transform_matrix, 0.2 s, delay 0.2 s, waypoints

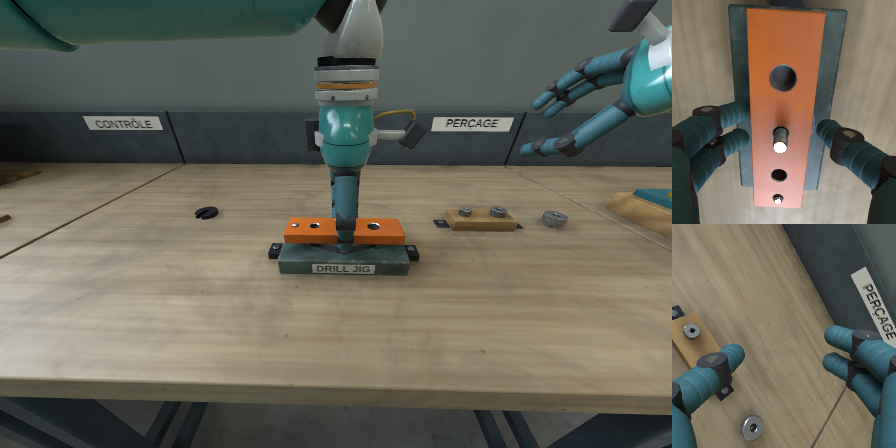R 540 -290 1014, 78 22 -58, 61 -47 64, 60, tips 0 -39 145, 12 38 146, -12 38 146. L 452 -12 902, 3 -2 -100, -100 3 -3, 52, tips 0 34 145, 12 -35 147, -12 -35 147. Base. Head 0 32. Camera 198 0 1064, 85 0 -53, 0 -100 0
right matrix: 0.131 0.607 0.784 0.540 0.855 -0.469 0.221 -0.290 0.502 0.641 -0.580 1.014; gripper: 0.060; thumb: 0.000 -0.039 0.145; index: 0.012 0.038 0.146; middle: -0.012 0.038 0.146
left matrix: -0.028 -0.999 0.028 0.452 -0.999 0.028 -0.017 -0.012 0.016 -0.028 -0.999 0.902; gripper: 0.052; thumb: 0.000 0.034 0.145; index: 0.012 -0.035 0.147; middle: -0.012 -0.035 0.147
base: 0.000 0.000 0.000
head: 0.001 0.558

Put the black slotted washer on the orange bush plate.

right matrix: 0.131 0.609 0.783 0.540 0.856 -0.467 0.220 -0.290 0.499 0.641 -0.583 1.015
left matrix: -0.028 -0.999 0.028 0.452 -0.999 0.027 -0.016 -0.011 0.015 -0.029 -0.999 0.917; gripper: 0.054; thumb: 0.000 0.036 0.145; index: 0.012 -0.034 0.147; middle: -0.012 -0.034 0.147
head: -0.015 0.541
